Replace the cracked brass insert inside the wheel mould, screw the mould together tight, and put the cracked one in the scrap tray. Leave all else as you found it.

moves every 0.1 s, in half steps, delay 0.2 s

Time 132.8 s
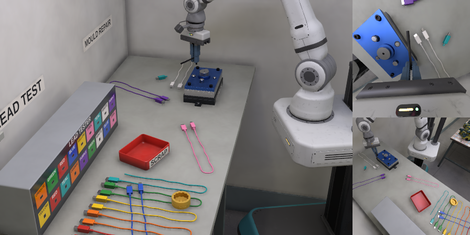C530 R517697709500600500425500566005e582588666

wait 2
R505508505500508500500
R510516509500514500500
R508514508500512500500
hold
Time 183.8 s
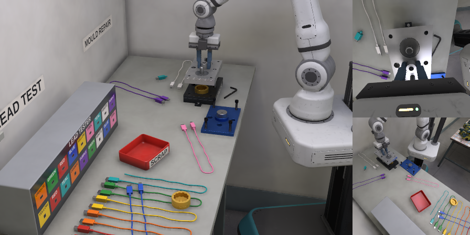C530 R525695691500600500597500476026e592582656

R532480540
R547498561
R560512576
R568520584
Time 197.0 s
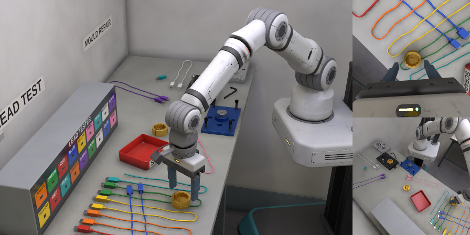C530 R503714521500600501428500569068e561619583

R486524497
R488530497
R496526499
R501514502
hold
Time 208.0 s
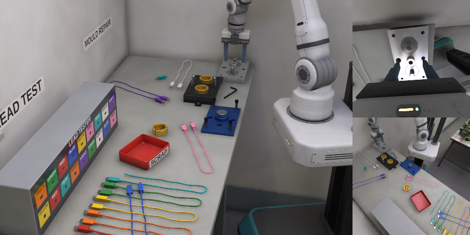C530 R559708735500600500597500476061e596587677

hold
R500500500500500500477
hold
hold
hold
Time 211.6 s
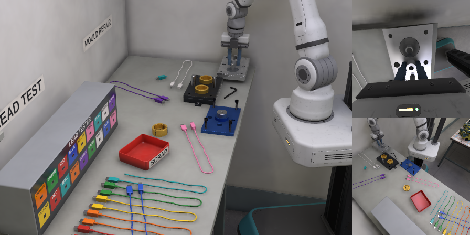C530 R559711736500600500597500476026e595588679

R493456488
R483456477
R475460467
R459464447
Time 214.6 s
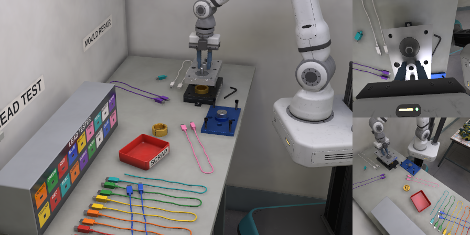C530 R525696691500600500597500475026e592583656

R500502500
R500502500
R500502500
R502502500
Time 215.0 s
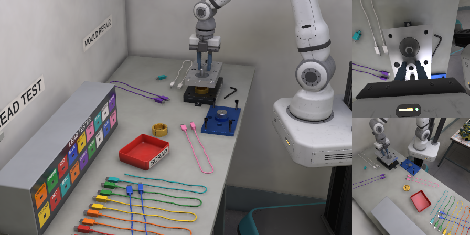C530 R525698691500600500597500475026e591583656

R502502500
R502502500
R500502500
R502502500
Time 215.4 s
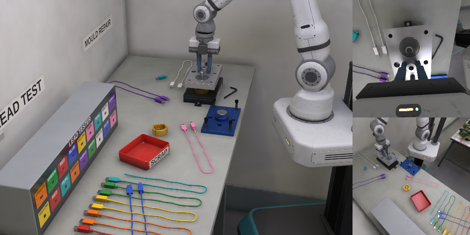C530 R525701691500600500597500475026e589584657

R502502499
R502502500
R500502500
R500502500
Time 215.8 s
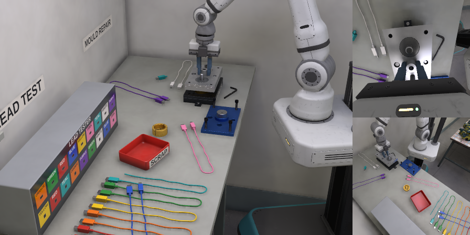C530 R525703691500600500597500475026e588584658

R502504499
R502504499
R502502500
R500502500
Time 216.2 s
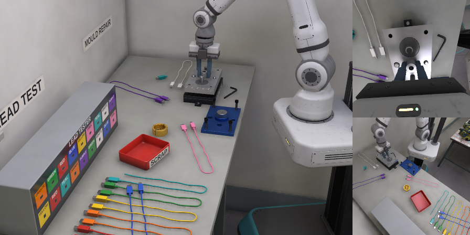C530 R525706691500600500597500475026e586585659

R500502500
R502500500
hold
hold
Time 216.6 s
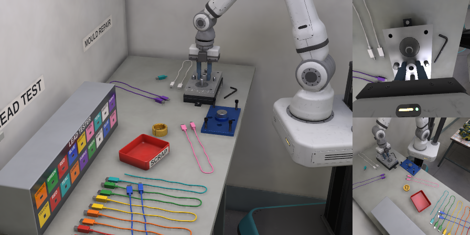C530 R525708691500600500597500475026e585585660

hold
R500500498500502500512
hold
hold
hold
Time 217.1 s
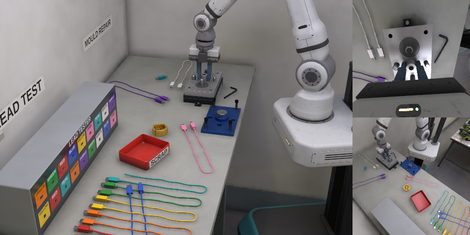C530 R525709691500600500597500475028e585585660

R502502500
hold
R500486500
R500460500
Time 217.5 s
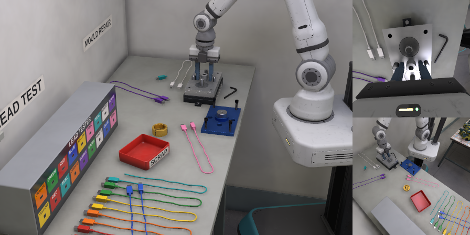C530 R525709691500600500597500475038e585585660

R501440496500494500500
R504432491500488500500
R506446473500468500500
R510470449500440500500
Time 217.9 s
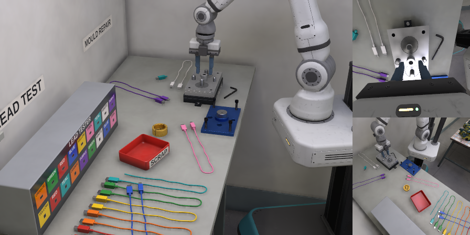C530 R525700690499600500597501477038e589584657

R515494428500412498500
R521510412500396498500
R523520405498388500500
R521522402498384500500
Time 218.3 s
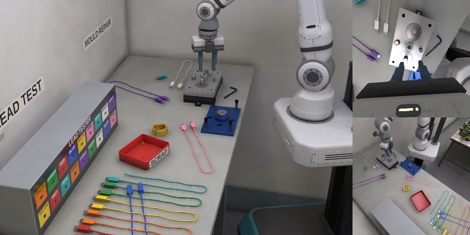C530 R528695679500600501597500525038e596581651

R521522404498382500500
R521520404498384500500
R523520405498384500500
R521522402498384500500
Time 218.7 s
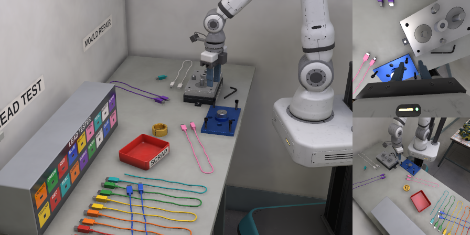C530 R533700659500600501547499588038e601580646

R519524410498392500500
R517530422498406500500
R513536446498432500500
R507538471498464500500
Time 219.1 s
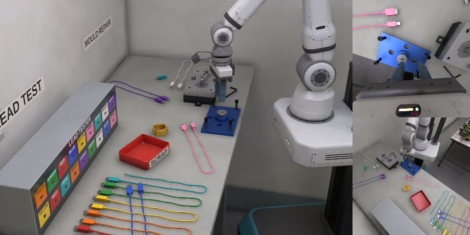C530 R537704640500600501470499595038e602579642

R502530490
R499514498500498502500
R500504500
hold
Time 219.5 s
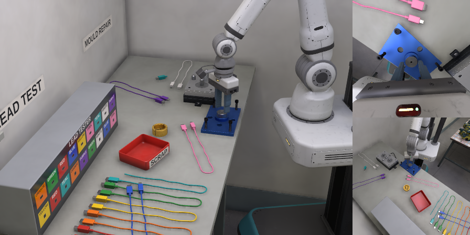C530 R538711634500600500448500585038e597580640

hold
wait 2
R498498500
hold
hold
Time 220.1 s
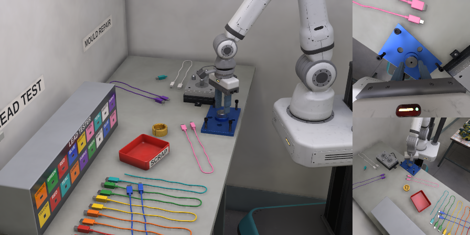C530 R538711634500600500448500585038e597580640

hold
R500500500500500500519
hold
hold
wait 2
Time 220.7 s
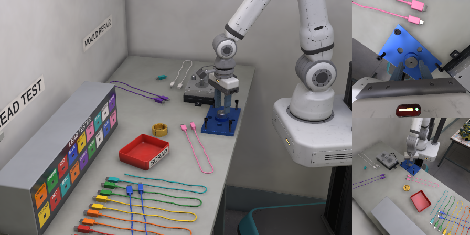C530 R538711634500600500448500585047e597580640

hold
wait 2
R500518502
R498536501500502500500
R498540500
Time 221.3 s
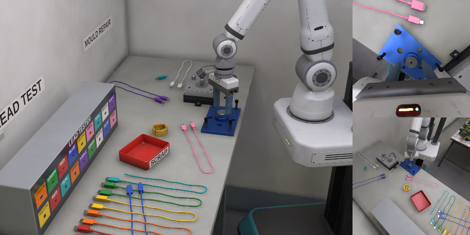C530 R538711634499600500448499585057e597580640

R500530500
R502516500
hold
hold
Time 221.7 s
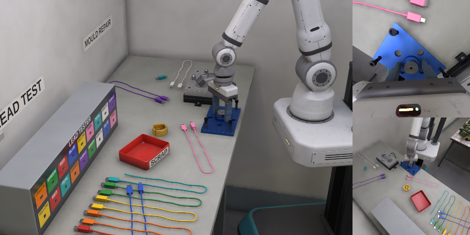C530 R538719634500600500449500586057e589582639

hold
R500500500500500500479
hold
hold
hold
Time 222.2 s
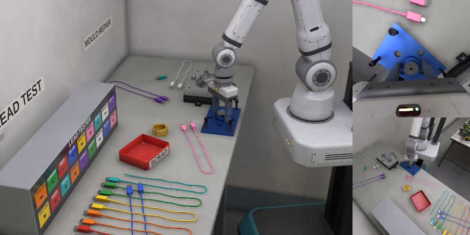C530 R538719634500600500449500586054e589583639

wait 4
R500496500
R500492500
R498484500
R498474500
R500460500
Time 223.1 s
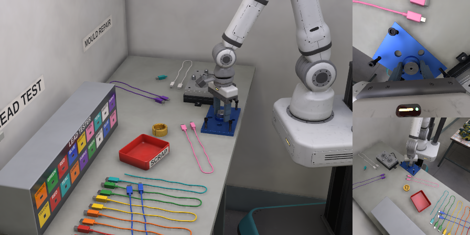C530 R538719634500600500449500586046e589583639

R502442500
R500428500
R500422500
R500420502
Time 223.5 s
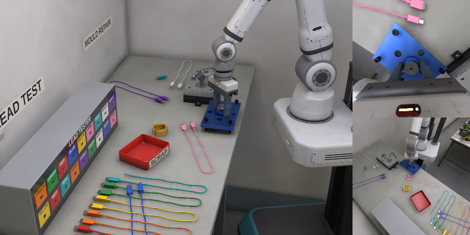C530 R538712634500600500449500586046e596581640

R498422508
R494432523
R489446545
R484458576
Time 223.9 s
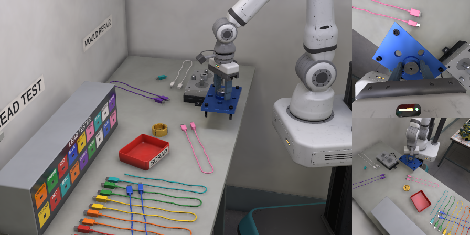C530 R538696635500600500449500586046e609579641

R477464604
R476470620
R473472623500500500500
R474472625
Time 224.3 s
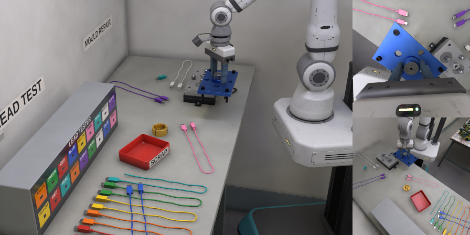C530 R534687649500600500448500586046e613578642

R475472624
R477478616
R478488600
R485510572
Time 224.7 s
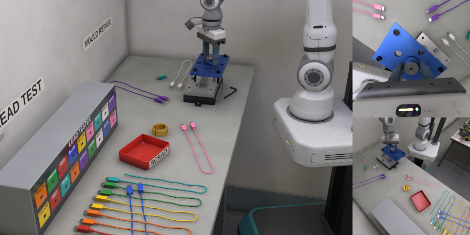C530 R529682675500600499448500586046e606579646

R492532543
R496552518
R499562506
R500554500
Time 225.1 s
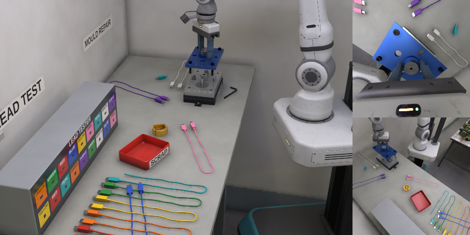C530 R526684690500600500448500586046e598581653

R500536498
R500514498
hold
R502496500
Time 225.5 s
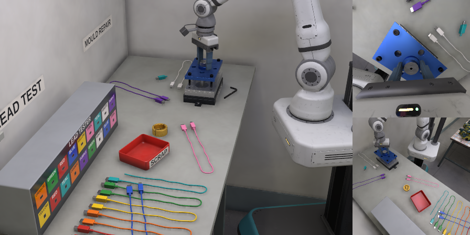C530 R525696691500600500448500586046e592583656

hold
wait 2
R500496500
R500500500
R500504498
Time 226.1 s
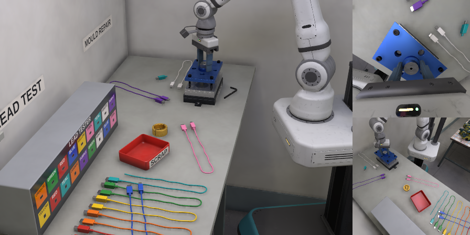C530 R526697691500600500448500586046e591583656

R500506498
R500506498
R500506500
R502506500
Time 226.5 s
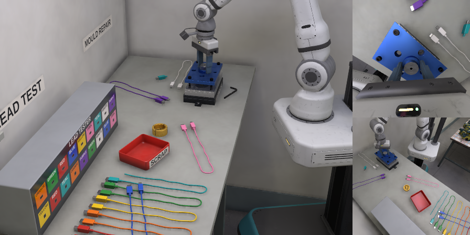C530 R525699691500600500448500586046e590583657

R502506500
R500506500
R500506500
R502506500
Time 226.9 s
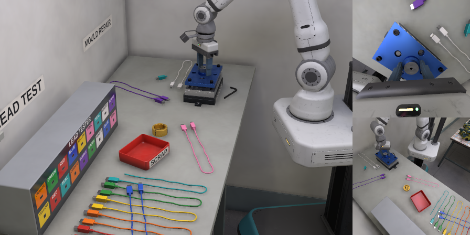C530 R525702691500600500448500586046e589584657

R502506500
R500506500
R502506500
R502502500
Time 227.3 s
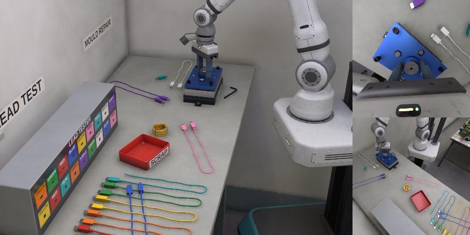C530 R525704691500600500449500586046e588584658

hold
R500498500
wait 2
R500494500
hold
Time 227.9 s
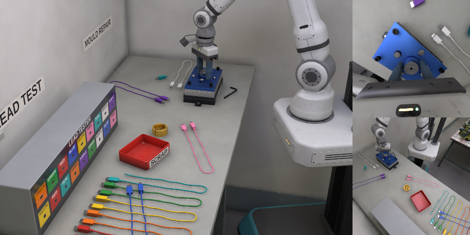C530 R525705691500600500448500586046e587585659

hold
hold
R502500500500500500510
hold
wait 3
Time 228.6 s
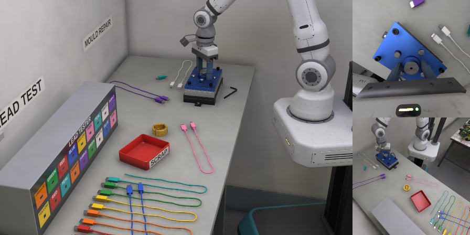C530 R525705691500600500448500586056e587585659

R500488498
R500472498
R500464498
R500466500
R500478502
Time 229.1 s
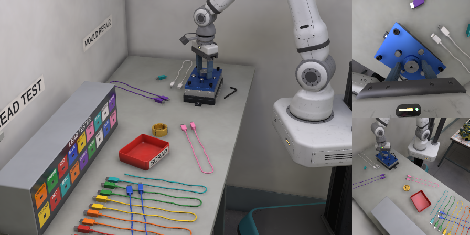C530 R525703691500600500448500586056e588584658

hold
R500498500
hold
R500500500500500500460
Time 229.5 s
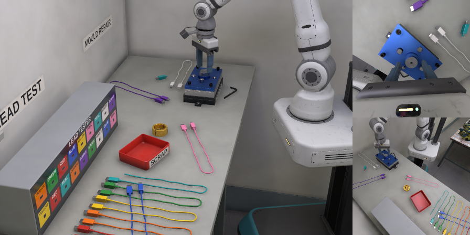C530 R525698691500600500448500586056e591583656

R496498509500514500460
R491494522500532500460
R483490537500552500460
R476488548500568500462
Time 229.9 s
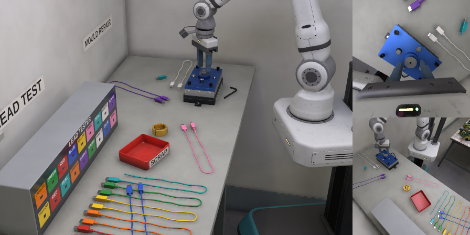C530 R525698692500600500454500589042e590583657

R475490554500576500500
R475492554500574500500
R482504541500558500500
R488520526500536500500
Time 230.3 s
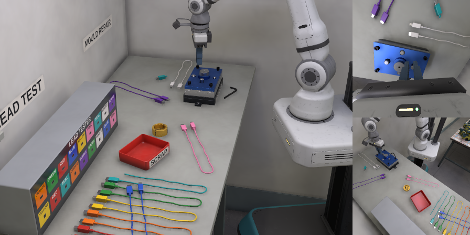C530 R520696702500600500501500600006e587585661

R493534511500518500500
R497540503
R500536500
R502528500
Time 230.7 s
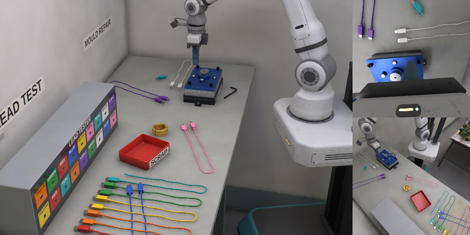C530 R518700707500600499525501597000e582588666

R502516500
R500506500
hold
hold
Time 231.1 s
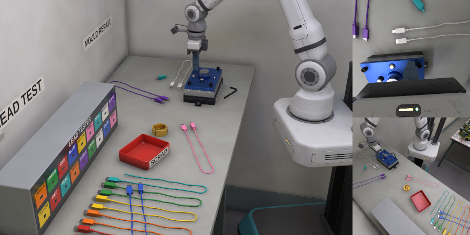C530 R518705707500600500524500597000e579589667

R503500507
R503500513
R492500515
R483500510
R487500520
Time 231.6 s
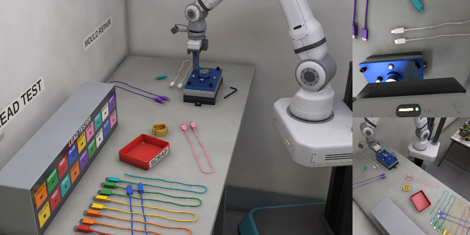C530 R518705708500600500524500597000e579590668

R499500531
R508500535
R515498532
R523498518
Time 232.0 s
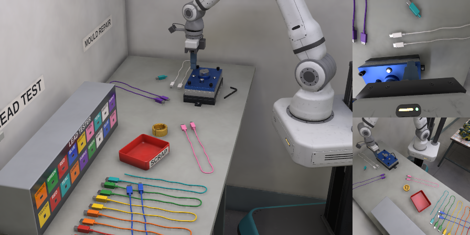C530 R516706712500600499524501597000e577591670

R530498503
R539498491
R539498483
R520498476
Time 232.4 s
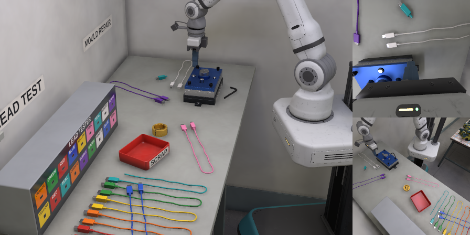C530 R518706717499600500524500597000e579591672

R504498466
R493498459
R484498463
R475498484500500500500
